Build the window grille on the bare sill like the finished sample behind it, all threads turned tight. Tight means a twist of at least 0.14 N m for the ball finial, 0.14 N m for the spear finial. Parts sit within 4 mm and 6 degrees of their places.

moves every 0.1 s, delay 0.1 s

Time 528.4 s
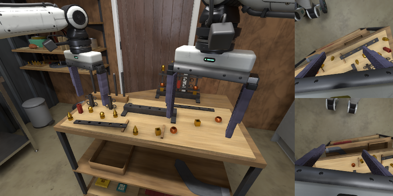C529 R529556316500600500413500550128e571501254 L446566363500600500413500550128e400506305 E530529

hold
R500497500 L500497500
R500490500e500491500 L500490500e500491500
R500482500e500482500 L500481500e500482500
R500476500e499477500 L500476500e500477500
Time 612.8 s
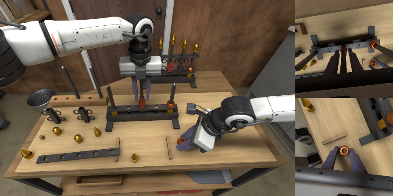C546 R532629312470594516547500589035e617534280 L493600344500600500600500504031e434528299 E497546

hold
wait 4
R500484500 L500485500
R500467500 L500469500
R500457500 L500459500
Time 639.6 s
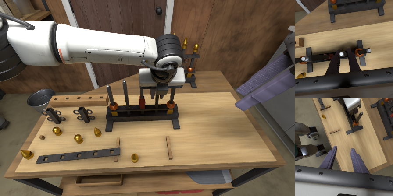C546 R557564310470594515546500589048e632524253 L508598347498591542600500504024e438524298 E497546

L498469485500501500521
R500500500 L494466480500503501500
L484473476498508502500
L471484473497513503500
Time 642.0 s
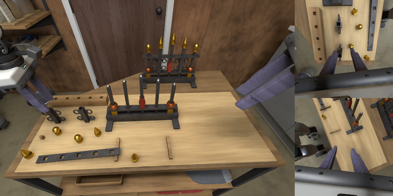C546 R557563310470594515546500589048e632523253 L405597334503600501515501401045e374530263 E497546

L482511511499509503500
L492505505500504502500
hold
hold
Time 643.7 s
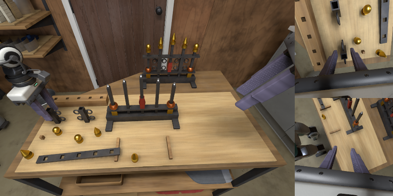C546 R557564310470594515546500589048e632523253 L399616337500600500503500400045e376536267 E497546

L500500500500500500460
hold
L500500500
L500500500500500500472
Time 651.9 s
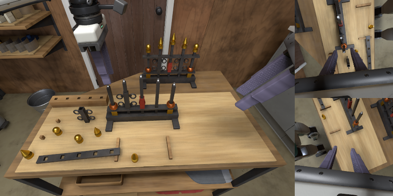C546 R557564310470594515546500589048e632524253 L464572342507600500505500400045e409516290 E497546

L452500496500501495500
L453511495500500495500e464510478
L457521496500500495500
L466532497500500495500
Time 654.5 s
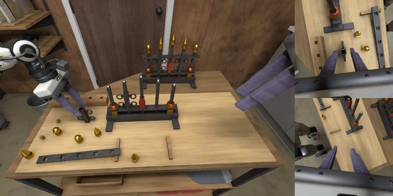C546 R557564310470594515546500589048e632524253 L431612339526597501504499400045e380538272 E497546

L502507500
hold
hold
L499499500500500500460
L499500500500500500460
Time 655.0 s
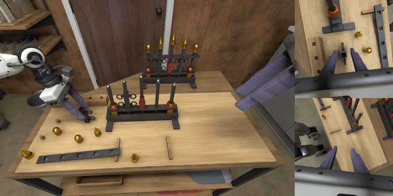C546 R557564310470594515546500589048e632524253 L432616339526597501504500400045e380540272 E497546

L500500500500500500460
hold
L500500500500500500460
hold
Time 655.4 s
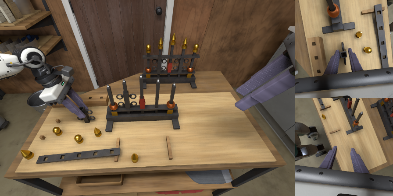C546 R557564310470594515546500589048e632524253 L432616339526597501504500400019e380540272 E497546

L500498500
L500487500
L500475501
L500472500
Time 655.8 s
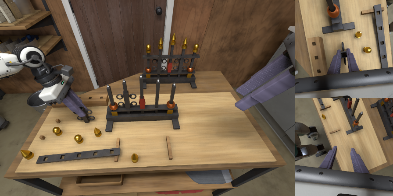C546 R557564310470594515546500589048e632524253 L432614339526597501504500400019e380539272 E497546

L500477500
L500487500
hold
hold
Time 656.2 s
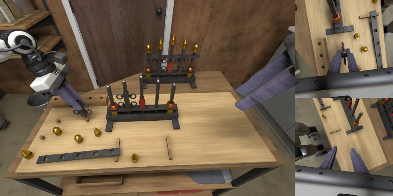C546 R557564310470594515546500589048e632524253 L432605339526597501504500400019e380536272 E497546

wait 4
L500500500
hold
hold
hold
L505483500
L511466500
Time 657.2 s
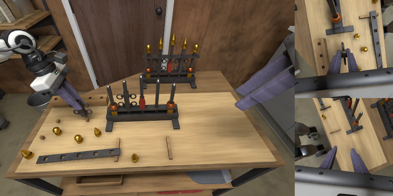C546 R557564310470594515546500589048e632524253 L432605339526597500504499400019e380535272 E497546

L515454501
L516450501e508477505
L517447502
L517447502
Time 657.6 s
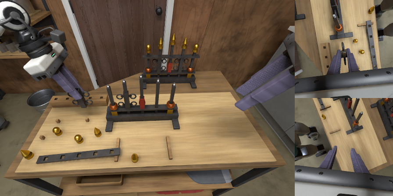C546 R557564310470594515546500589048e632524253 L438587339526597501504500400019e382529274 E497546

L517447501
L517448501
L519449501
L524452502501500500500
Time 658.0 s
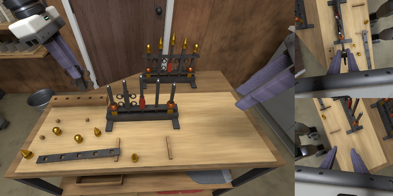C546 R557564310470594515546500589048e632523253 L445564340526597501504500400019e389519278 E497546

L533459503
L541468503e532479512
L548481504e535483513
L552491504e536489514
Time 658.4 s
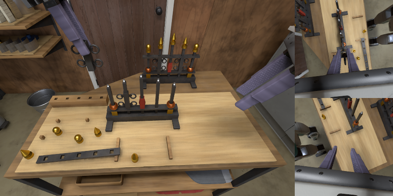C546 R557564310470594515546500589048e632523253 L459546341526597501504500400019e401509283 E497546

L554497504e538493513
L555500504e539495512
L554506504
L553511504
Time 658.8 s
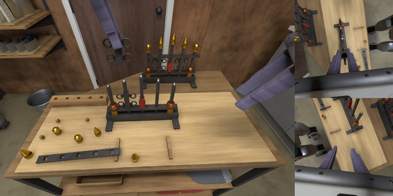C546 R557564310470594515546500589048e632523253 L485544343525597501504500400019e423505290 E497546

L550517504
L546522504
L534524503
L520521502
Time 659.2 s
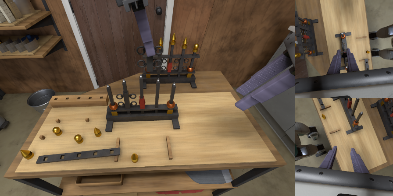C546 R557564310470594515546500589048e632524253 L504551344525597501504500400019e435508293 E497546

L507512501
L501504500
hold
hold
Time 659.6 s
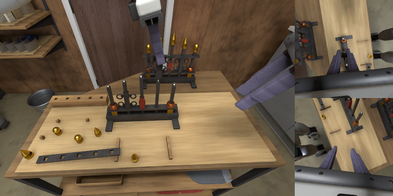C546 R557564310470594515546500589048e632524253 L509558345526597501504500400019e438511294 E497546

hold
hold
hold
L499498500
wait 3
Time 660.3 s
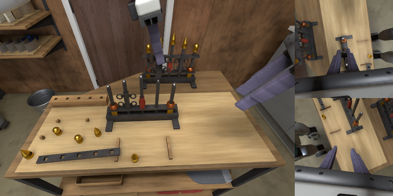C546 R557564310470594515546500589048e632524253 L509557345526597501504500400019e438511294 E497546

L500504500500499500500
L501508501
L501511501499500499500
L501511499
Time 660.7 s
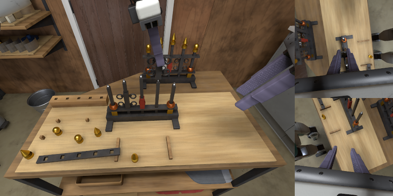C546 R557564310470594515546500589048e632524253 L509560345526597502505500400019e438511295 E497546

L500512499500500500500
L500514500
L500522500
L499530500
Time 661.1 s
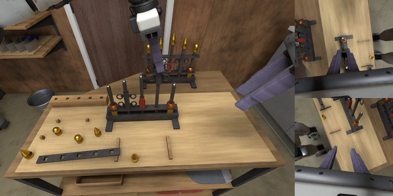C546 R557564310470594515546500589048e632524253 L509568345526597501505500400019e436515296 E497546

L499535500
L500536500
L500536500
L500535500
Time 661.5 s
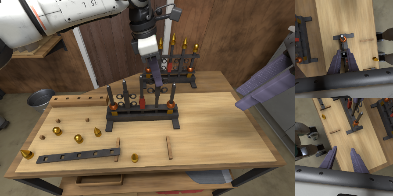C546 R557564310470594515546500589048e632524253 L509581345526597501505500400019e433521297 E497546

L500532500
L500529500e498511501
L500521500
L500512500
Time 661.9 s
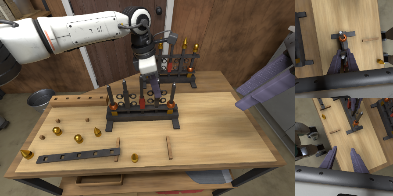C546 R557564310470594515546500589048e632524253 L509595345526596501505500400019e432528298 E497546

L500505500
hold
hold
L500500500500500500512
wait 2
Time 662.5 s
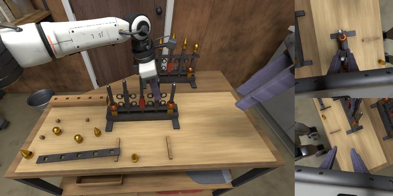C546 R557564310470594515546500589048e632524253 L509597345526596501505500400019e432529299 E497546

hold
L499497500
L496484499
L492470499
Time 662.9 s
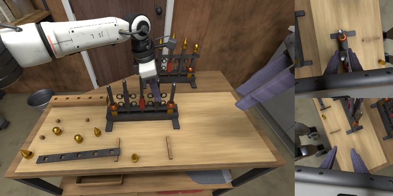C546 R557564310470594515546500589048e632524253 L509597345526597501505500400031e432529298 E497546

L489461500
L488458500
L489457500
L488458499
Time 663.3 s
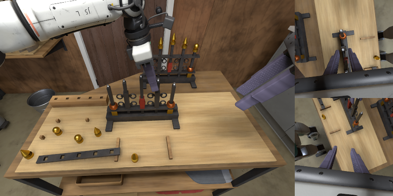C546 R557564310470594515546500589048e632524253 L505581345526596501505500400031e429522297 E497546

L486459498
L483462495500500501521
L474477488500500502500
L465496479499499503500
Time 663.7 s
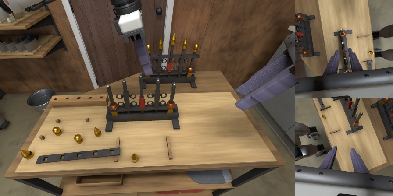C546 R557564310470594515546500589048e632524253 L499564344526597502505500400031e426513294 E497546

L460513474499499503500e457500487
L460523473499499504500
L461528472499500504500
L462528472499500504500
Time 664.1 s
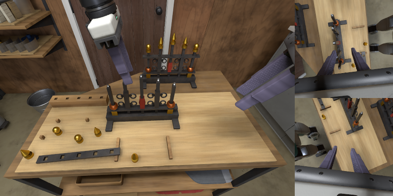C546 R557564310470594515546500589048e632524253 L483567334521598502506500400052e409513289 E497546

L461528472499499504500
L461527471499499504500
L461528471499499504500
L461527472499500504500e471509476
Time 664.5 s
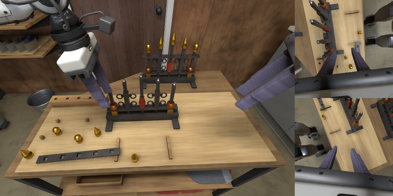C546 R557564310470594515546500589048e632524253 L464580320515599502507500400052e388520277 E497546

L461527472499500505500
L462527472499499505500
L462527472499499504500
L462527474499499504500
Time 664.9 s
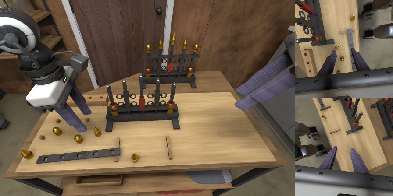C546 R557564310470594515546500589048e632524253 L447593307509600501508500400052e376525265 E497546

L470529479
L481530485499500502500
L491529492
L498526498500500501500
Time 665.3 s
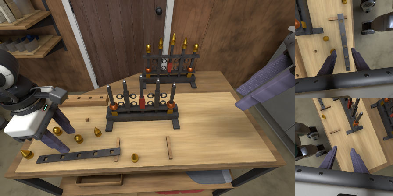C546 R557564310470594515546500589048e632524253 L436605299506600500509500400052e370531257 E497546

L500516500
hold
hold
hold
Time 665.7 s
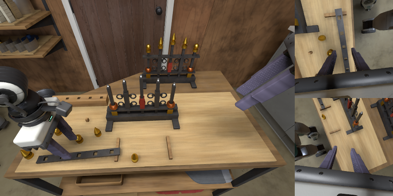C546 R557564310470594515546500589048e632524253 L435611299505600500509500400052e370533257 E497546

hold
L501514501e502500504
L502528501
L502533500
L501531500500500501500
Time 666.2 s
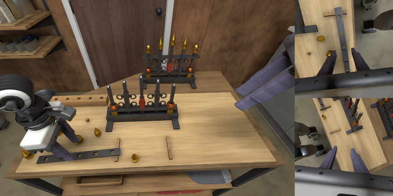C546 R557564310470594515546500589048e632524253 L436619299505600500509500400052e371536259 E497546

L501524500
L501516500500500500500
L500508500
hold
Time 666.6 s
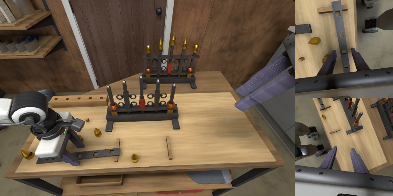C546 R557564310470594515546500589048e632524253 L436628299504600500509500400052e372538261 E497546

hold
L500500500500500500460
L500500500500500500460
L500500500500500500460
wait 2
